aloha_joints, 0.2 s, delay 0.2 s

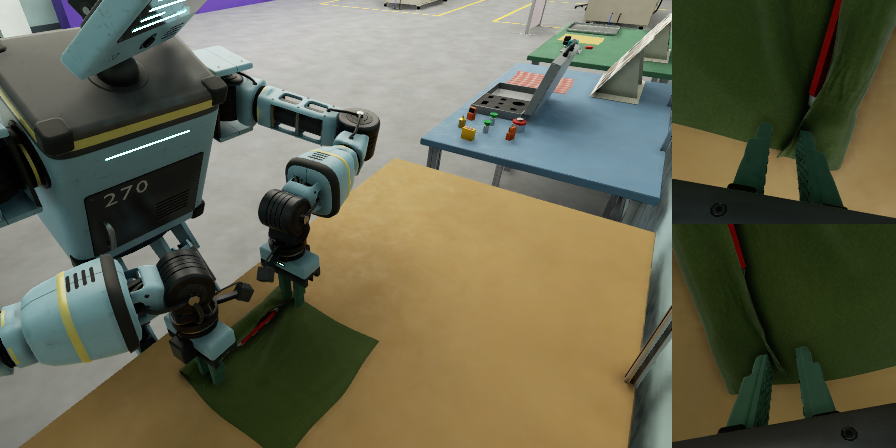R joints 106 35 -88 107 79 -88 -23, 473 -136 827, 0 0 -100, 100 10 0, 22. L joints 108 27 -92 107 79 -87 -4, 453 76 827, 0 0 -100, -100 -10 0, 22. Torso joints 384. Base. Camera 915 -318 1438, -54 61 -58, 76 66 -1
[1.892, 0.463, -1.602, 1.863, 1.384, -1.512, -0.066, 0.20, 1.853, 0.613, -1.543, 1.872, 1.371, -1.530, -0.406, 0.20, 0.384, 0.000, 0.000, 0.000]

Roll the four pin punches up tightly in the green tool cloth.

[1.953, 0.412, -1.564, 1.607, 1.460, -1.535, -0.278, 0.28, 1.921, 0.503, -1.509, 1.585, 1.440, -1.563, -0.589, 0.27, 0.385, 0.000, 0.000, 0.000]
